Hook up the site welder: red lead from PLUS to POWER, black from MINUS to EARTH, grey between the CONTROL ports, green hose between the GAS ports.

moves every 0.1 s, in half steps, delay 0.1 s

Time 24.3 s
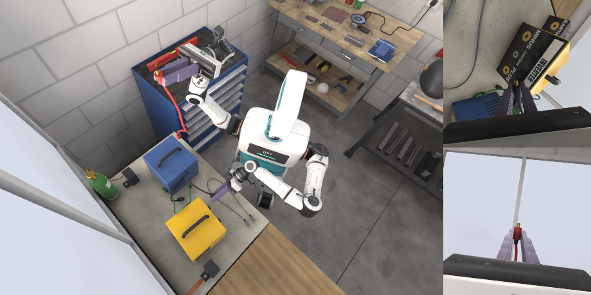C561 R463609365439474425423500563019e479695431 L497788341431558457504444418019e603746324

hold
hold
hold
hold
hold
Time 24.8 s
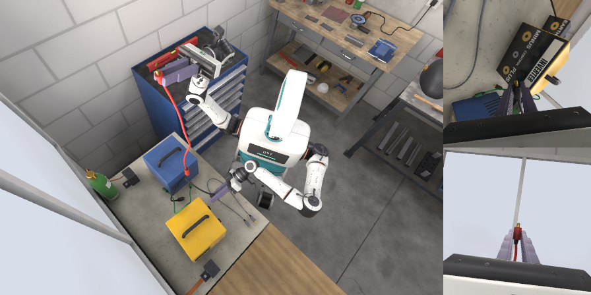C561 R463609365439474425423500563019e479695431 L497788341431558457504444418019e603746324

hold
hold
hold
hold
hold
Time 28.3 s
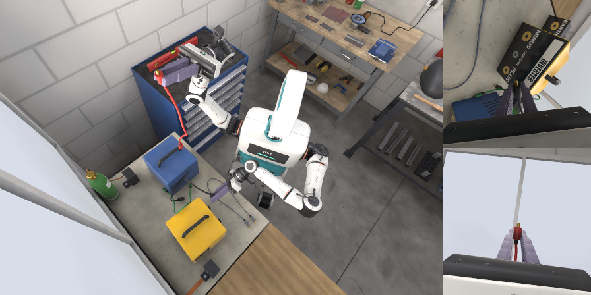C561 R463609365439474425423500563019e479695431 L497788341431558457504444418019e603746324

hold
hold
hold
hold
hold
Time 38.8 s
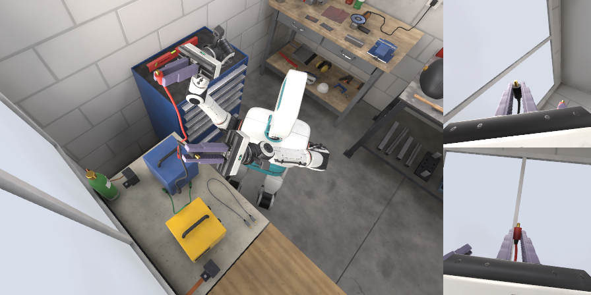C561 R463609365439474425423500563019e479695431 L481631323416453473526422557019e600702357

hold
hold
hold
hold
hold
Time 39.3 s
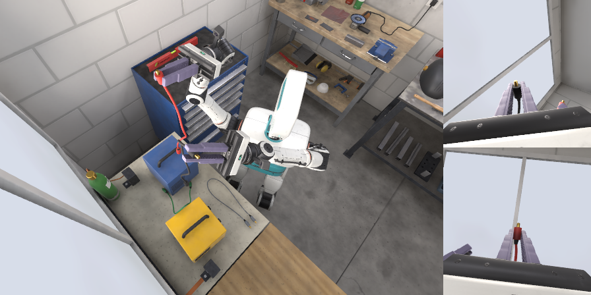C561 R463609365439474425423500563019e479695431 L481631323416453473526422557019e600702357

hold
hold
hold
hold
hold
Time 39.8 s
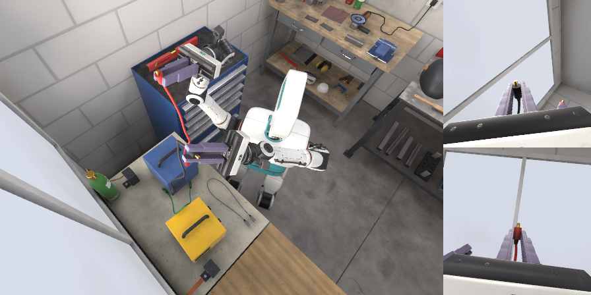C561 R463609365439474425423500563019e479695431 L481631323416453473526422557019e600702357

hold
hold
hold
hold
hold
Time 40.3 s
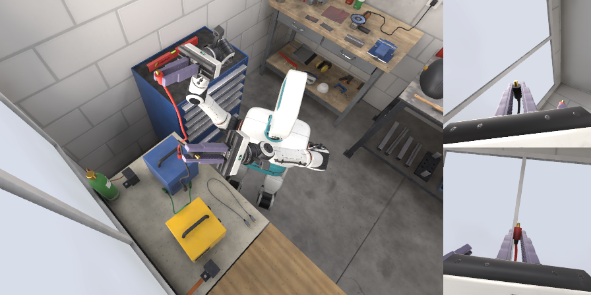C561 R463609365439474425423500563019e479695431 L481631323416453473526422557019e600702357

hold
hold
hold
hold
hold
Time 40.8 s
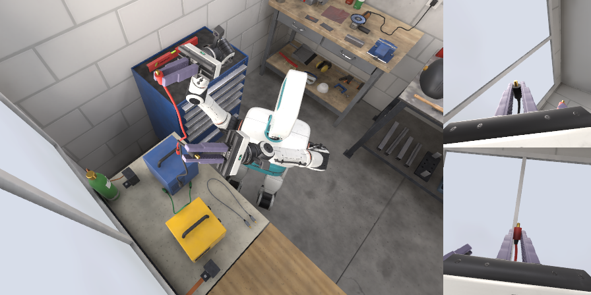C561 R463609365439474425423500563019e479695431 L481631323416453473526422557019e600702357

hold
hold
hold
hold
hold
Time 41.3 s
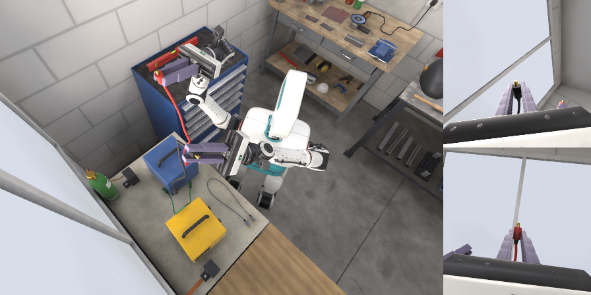C561 R463609365439474425423500563019e479695431 L481631323416453473526422557019e600702357

hold
hold
hold
hold
hold
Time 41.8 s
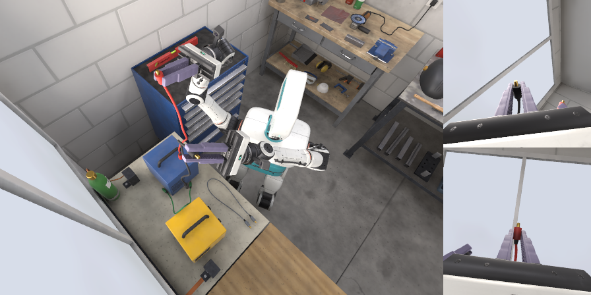C561 R463609365439474425423500563019e479695431 L481631323416453473526422557019e600702357

hold
hold
hold
hold
hold
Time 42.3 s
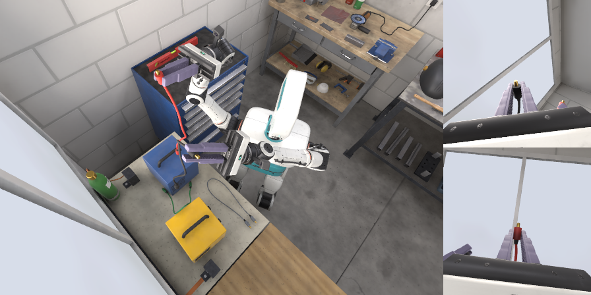C561 R463609365439474425423500563019e479695431 L481631323416453473526422557019e600702357

hold
hold
hold
hold
hold
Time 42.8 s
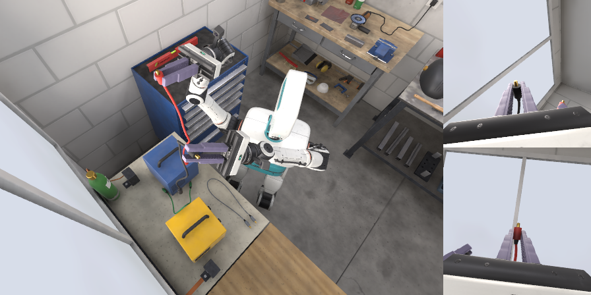C561 R463609365439474425423500563019e479695431 L481631323416453473526422557019e600702357

hold
hold
hold
hold
hold
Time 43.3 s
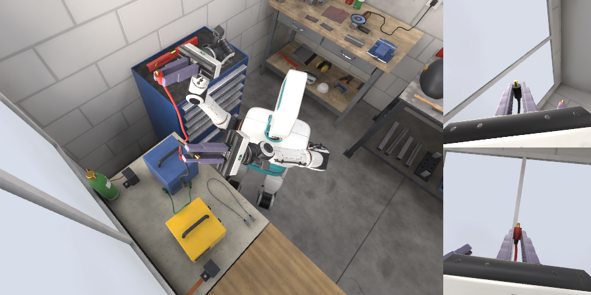C561 R463609365439474425423500563019e479695431 L481631323416453473526422557019e600702357

hold
hold
hold
hold
hold
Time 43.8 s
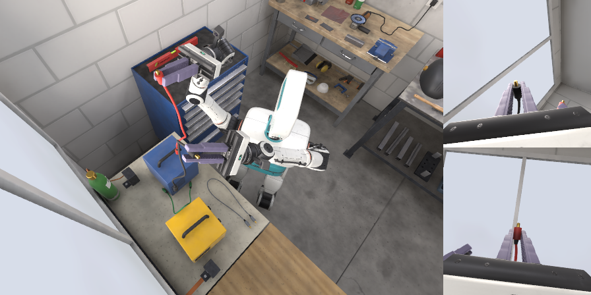C561 R463609365439474425423500563019e479695431 L481631323416453473526422557019e600702357

hold
hold
hold
hold
hold
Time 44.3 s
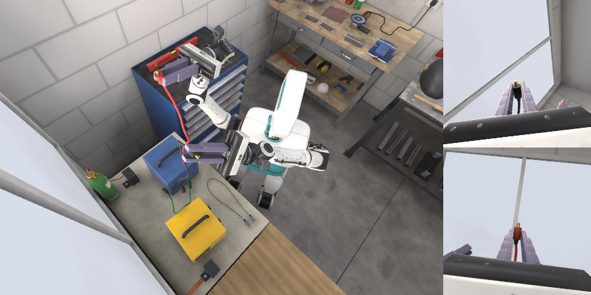C561 R463609365439474425423500563019e479695431 L481631323416453473526422557019e600702357

hold
hold
hold
hold
hold
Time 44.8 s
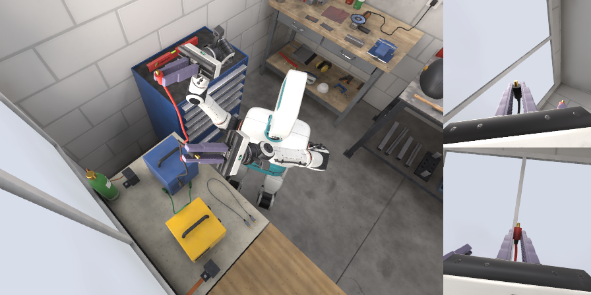C561 R463609365439474425423500563019e479695431 L481631323416453473526422557019e600702357

hold
hold
hold
hold
hold
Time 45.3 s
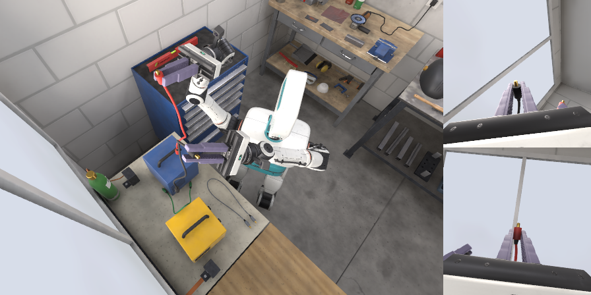C561 R463609365439474425423500563019e479695431 L481631323416453473526422557019e600702357

hold
hold
hold
hold
hold
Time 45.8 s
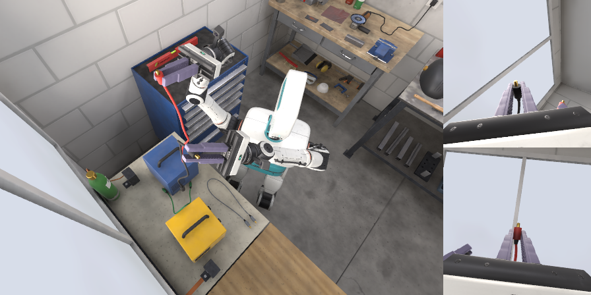C561 R463609365439474425423500563019e479695431 L481631323416453473526422557019e600702357

hold
hold
hold
hold
hold
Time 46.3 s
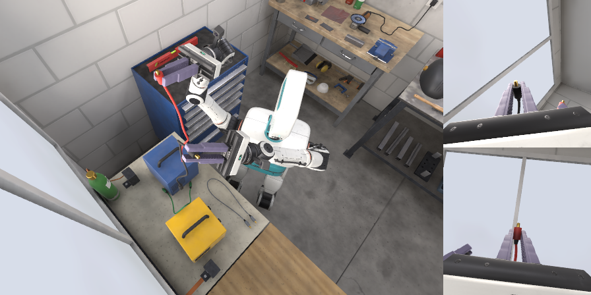C561 R463609365439474425423500563019e479695431 L481631323416453473526422557019e600702357

hold
hold
hold
hold
hold
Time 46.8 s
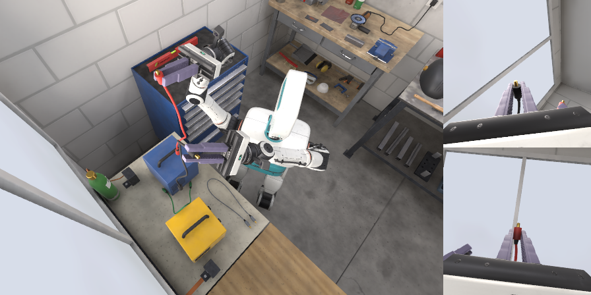C561 R463609365439474425423500563019e479695431 L481631323416453473526422557019e600702357

hold
hold
hold
hold
hold
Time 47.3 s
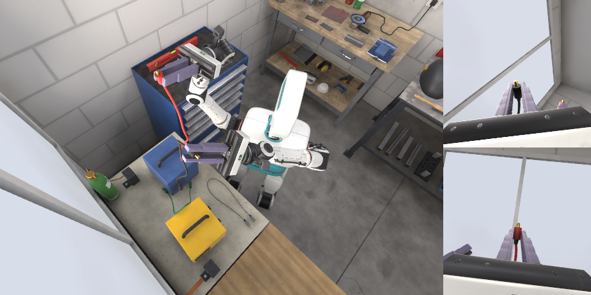C561 R463609365439474425423500563019e479695431 L481631323416453473526422557019e600702357

hold
hold
hold
hold
hold
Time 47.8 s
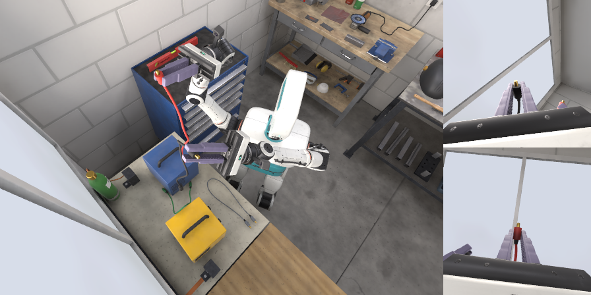C561 R463609365439474425423500563019e479695431 L481631323416453473526422557019e600702357

hold
hold
hold
hold
hold
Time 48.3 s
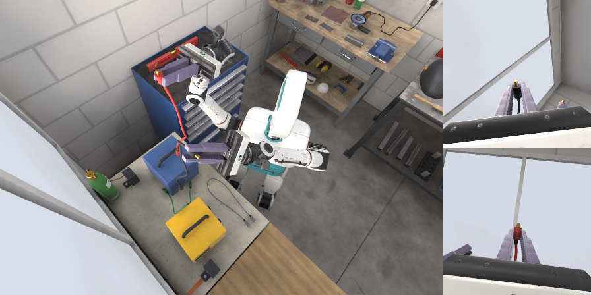C561 R463609365439474425423500563019e479695431 L481631323416453473526422557019e600702357

hold
hold
hold
hold
hold
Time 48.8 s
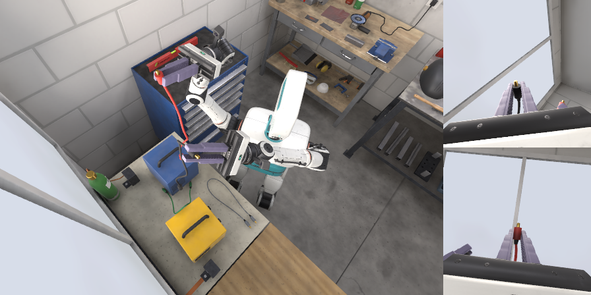C561 R463609365439474425423500563019e479695431 L481631323416453473526422557019e600702357

hold
hold
hold
hold
hold
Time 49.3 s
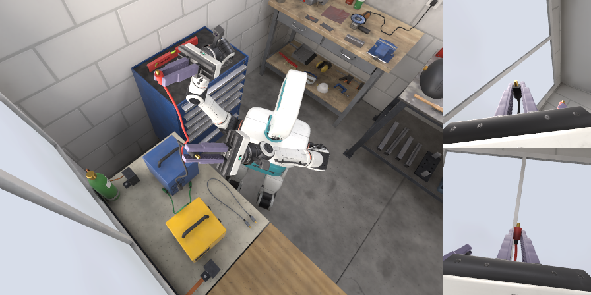C561 R463609365439474425423500563019e479695431 L481631323416453473526422557019e600702357

hold
hold
hold
hold
hold
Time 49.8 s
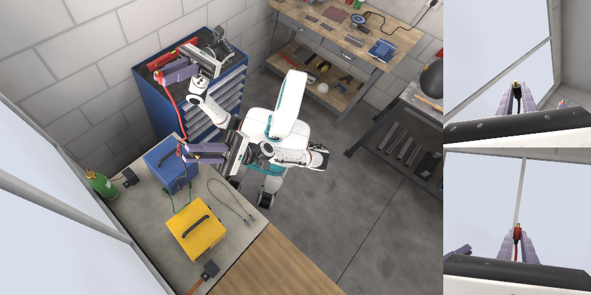C561 R463609365439474425423500563019e479695431 L481631323416453473526422557019e600702357

hold
hold
hold
hold
hold
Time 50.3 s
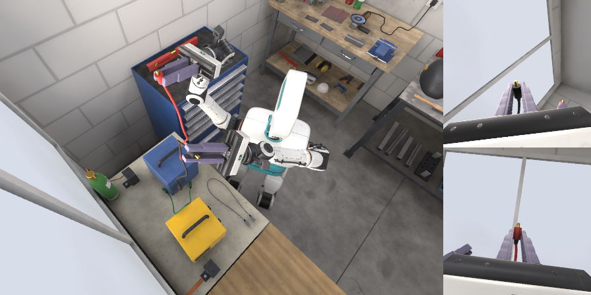C561 R463609365439474425423500563019e479695431 L481631323416453473526422557019e600702357

Le499502496
Le497508490
Le495512485
Le493516483
Le492518482
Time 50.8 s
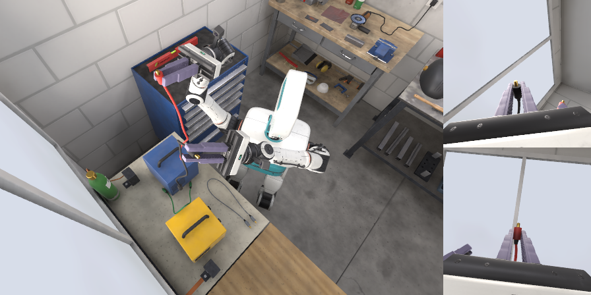C561 R463609365439474425423500563019e479695431 L481631323416453473526422557019e599703355

Le489520483
Le487520483
Le485522484
L505498498500500500500e489520483
L523498485501498498500e512510479
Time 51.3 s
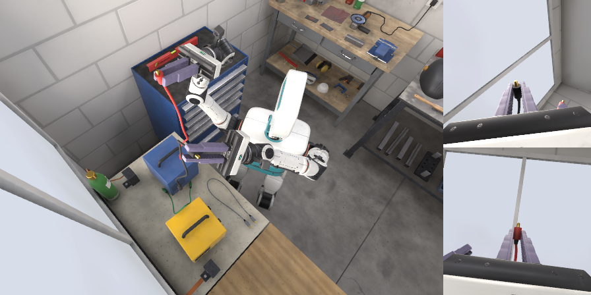C561 R463609365439474425423500563019e479695431 L481631323416453473525422557019e596709350

L545498470501494496500e537498473
L572498454503490492500e562492469
L591498443503488491500
L599498438504488489500
L600500436504488489500
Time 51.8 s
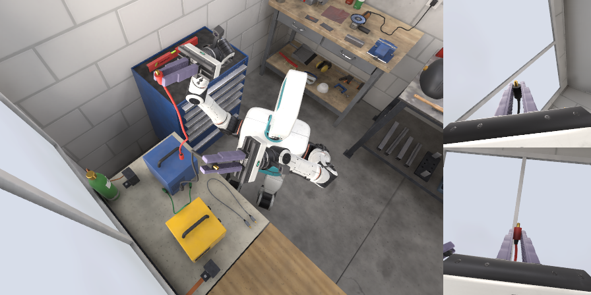C561 R463609365439474425423500563019e479695431 L498630312416459465516419557019e613708342

L599500438504488489500
L600498436504486489500
L598500435504486489500
L597506433504486489500
L596516428506486489500
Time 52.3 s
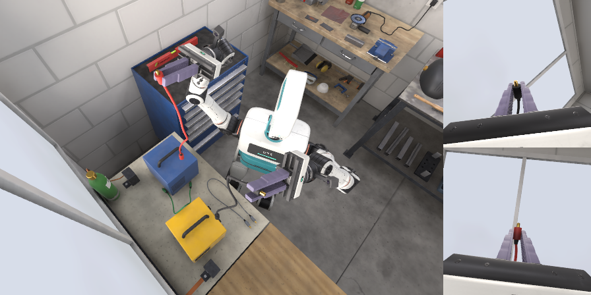C561 R463609365439474425423500563019e479695431 L523630296417468455502417556019e628708338

L594522428507486488500
L589530426504486484500
L585538424500484483500
L579550422496484477500
L575558423494484470500
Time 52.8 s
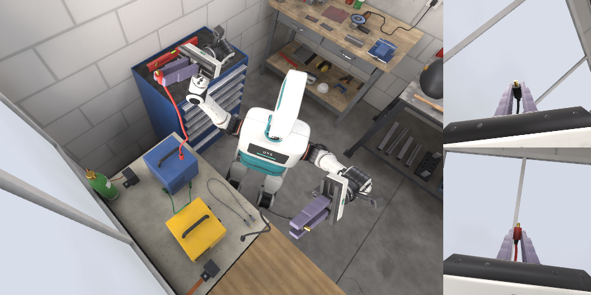C561 R463609365439474425423500563019e479695431 L550639274421482441480417552019e642713335

L568564423494484468500
L563570425494484470500
L560576424492484469500
L556580422492484469500
L553580424494484470500
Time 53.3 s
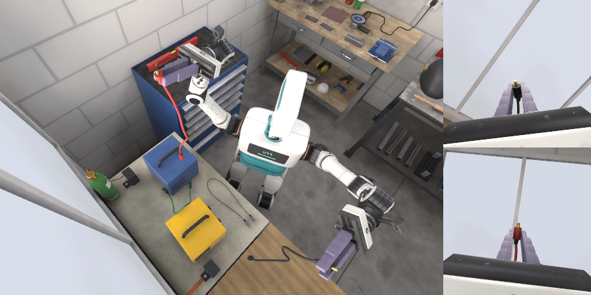C561 R463609365439474425423500563019e479695431 L567656255427498432453430553019e648718333

L552582427494484470500
L550586431492482469500
L544594437493484466500
L530604453497486463500
L514614473501492462500
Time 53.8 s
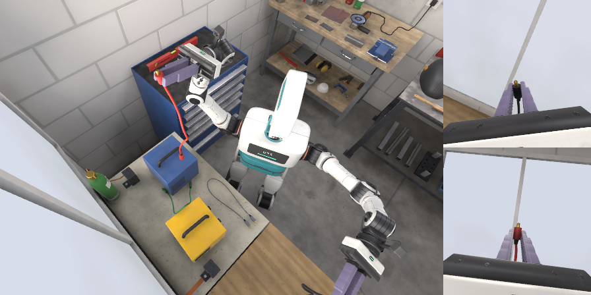C561 R463609365439474425423500563019e479695431 L581680235440513421427452548019e653725330

L495620496508502465500
L479618516518510468500
L464614534522514470500
L458608546522514470500
L454606551521512471500
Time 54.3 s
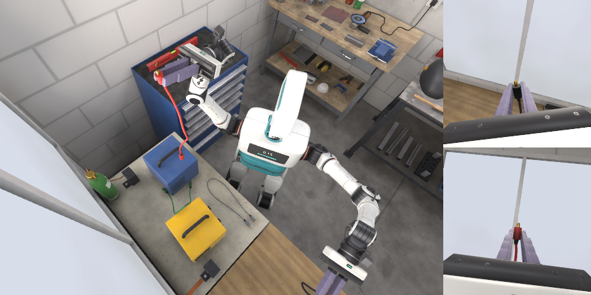C561 R463609365439474425423500563019e479695431 L578712235446539425416474547019e657731328

L453604553521512471500
L454606549521514471500
L456606546520514473500
L459606543520512473500
L460608541520512475500
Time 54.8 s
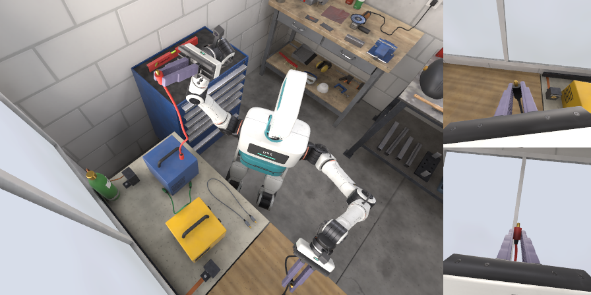C561 R463609365439474425423500563019e479695431 L566741249452565441417487554019e652734325

L462610535519512477500
L463612531521510478500
L464612528521510478500
L467612526521512478500
L468612524519512477500
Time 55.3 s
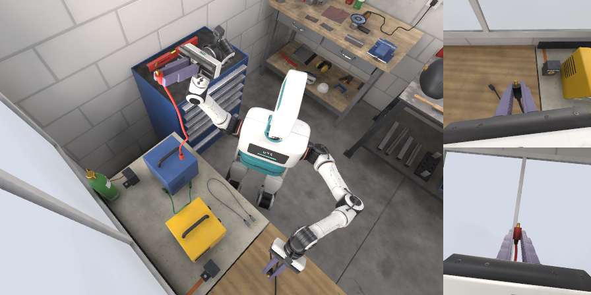C561 R463609365439474425423500564019e479695431 L554775259466586462421495561019e638741320

L468612523519510477500
L470612523521512476500
L473612522521512478500
L477610517514508484500
L483604513506504489500
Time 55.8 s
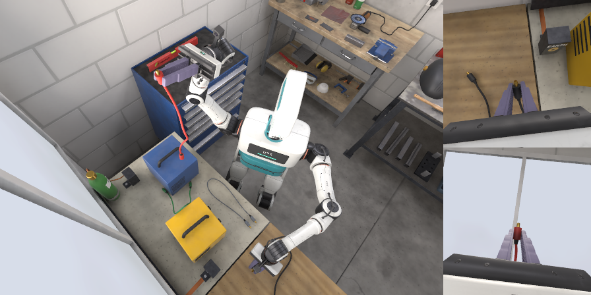C561 R463609365439474425423500564019e479695431 L546806265482597484428499569019e618752319

L491582507502502494500
L495556502
L500528500
hold
hold
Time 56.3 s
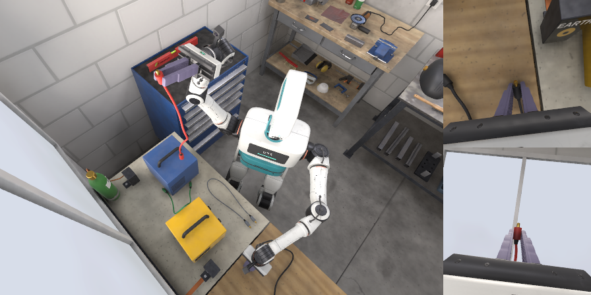C561 R463609365439474425423500563019e479695431 L544823267486598486429500570019e616758318

hold
L500500500500500500517
hold
hold
hold
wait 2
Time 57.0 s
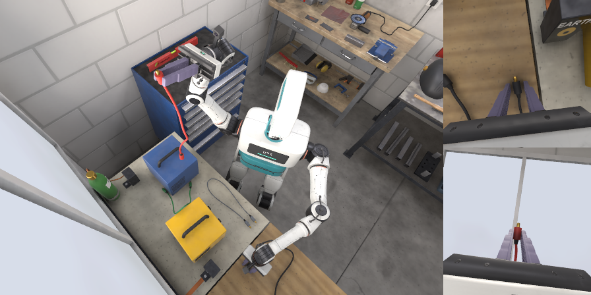C561 R463609365439474425423500563019e479695431 L544823267486598485429500570036e616758318

R503502499 L500494500
R510512491503500499500 L500474500
R517524483503502497500 L502450501e501468503
R527536473506502496500 L511430506
R533546467506502494500 L521422514502494501503
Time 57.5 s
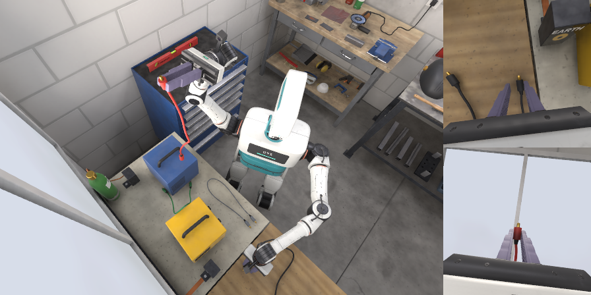C561 R465613362438476426423500564019e478696431 L545815267486598485429500570036e616755319

R540554461506502494500 L527436518508478503500
R541560457509504493500 L532456522515460505500
R538566459509504493500 L537474526521446507500
R539570463509502493500 L543480533523440506504
R533572467509502493500 L550484537523440506500
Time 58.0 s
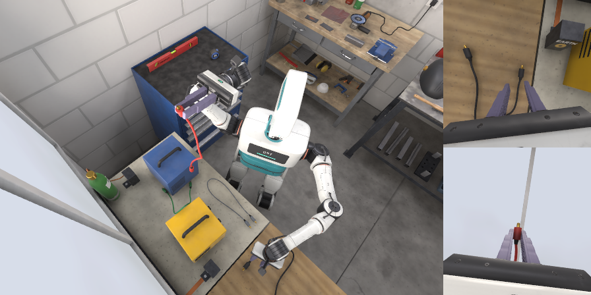C561 R476629351434485426425500566019e478696426 L553802273485599492410490542041e625747318

R530576470509502493500 L552484538523440506500
R527580473509502493500 L554484539523438506500
R521582478509502493500 L553482541523438506500
R514584484509502493500 L553482541523438508500
R513584488509502493500 L554484539523438508503e575496516
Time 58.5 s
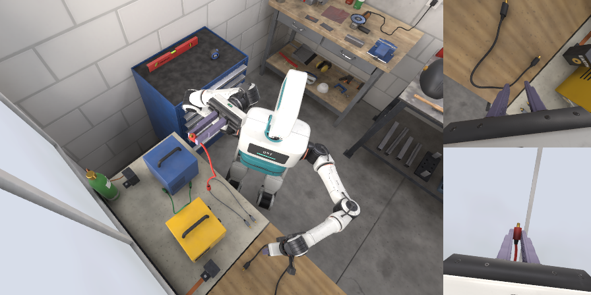C561 R484653344432495427427500568019e475699422 L569797285479598503405480476040e647747320

R507586492507502492500 L554484539525440507500
R503586497507502492500 L552484538525440507500
R503588497509502493500 L553482536523438506500
R503586499509502493500 L553482536523438506500
R497586501507502492500e484512509 L553484536523440506500
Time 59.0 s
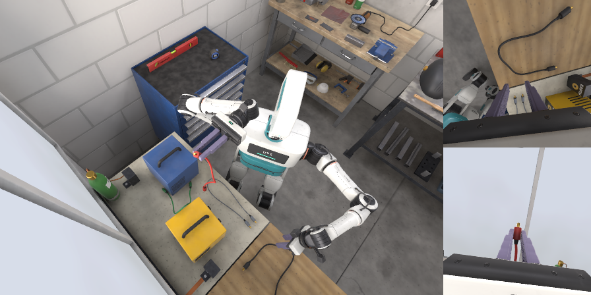C561 R485675342431503428428500569019e470703420 L583792294469595508432484428043e664747325

R490580509506502494500e481512518 L549484535523442506500
R480564520e473520522 L546484532521446507500
R470548525503500497500 L541486528517452506500
R470532525 L531490520514464503500
R478518520 L519494513510478502500
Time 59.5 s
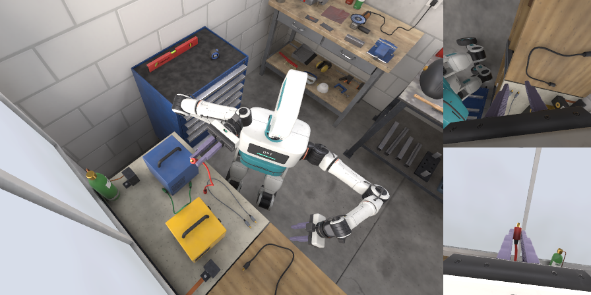C561 R480692347431508428428500570019e463709425 L595788302459591506477497403043e682749336

R488508509 L509498505506490500500
hold
R500500500 L500500500500500500500
hold
hold
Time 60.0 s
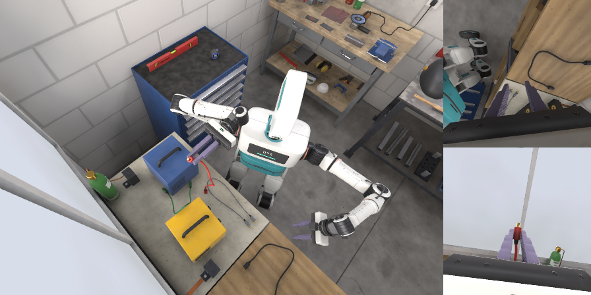C561 R478694349431509429428500570019e460711427 L597788304458591507484500401043e684750339

hold
R501500498 B500500499
L498500499 B500500498
R501500496 L496500499500502500500 B499500497
R502500494 L496500499 B499500495
R503500492500498500500 L496500501 B499500494
